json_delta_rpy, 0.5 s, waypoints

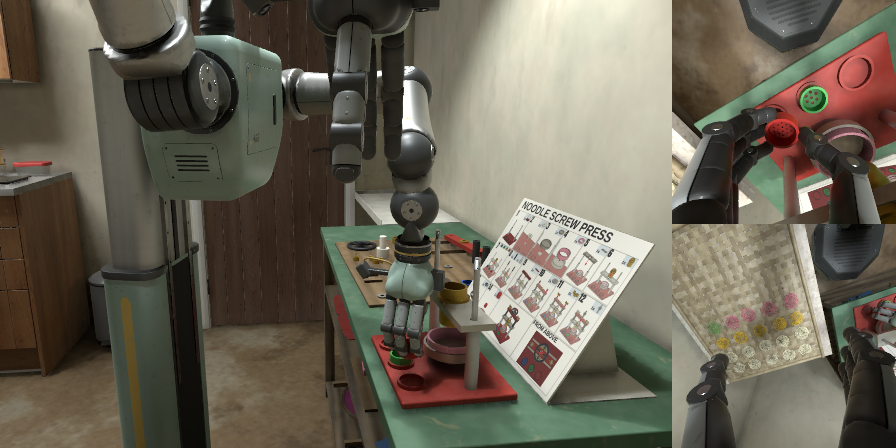R 375 -547 439, 0 0 -100, 0 100 0, 126, tips 0 -75 145, 23 74 147, 0 74 147, -23 74 147. L 419 -145 86, -1 2 -100, 32 95 1, 34, tips 0 24 145, 23 -17 145, 0 -28 147, -23 -19 145. Base. Camera 418 -942 469, -15 96 -22, 99 15 -1

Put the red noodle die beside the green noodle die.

{"right": {"position": {"x": 0.3, "y": 0.6, "z": 0.6}}, "left": {"position": {"x": 5.5, "y": -15.6, "z": -18.6}, "rotation": {"roll": -0.3, "pitch": -0.3, "yaw": 0.0}, "grip": 0.16, "thumb": {"thumb_x": 0.0, "thumb_y": -7.9, "thumb_z": -2.0}, "index": {"index_x": 0.0, "index_y": 0.4, "index_z": 0.0}, "middle": {"middle_x": 0.0, "middle_y": 11.0, "middle_z": -3.0}, "ring": {"ring_x": 0.0, "ring_y": -0.3, "ring_z": 0.0}}, "base": {"forward": 0.1, "left": -0.2, "turn_left": 0.0}}
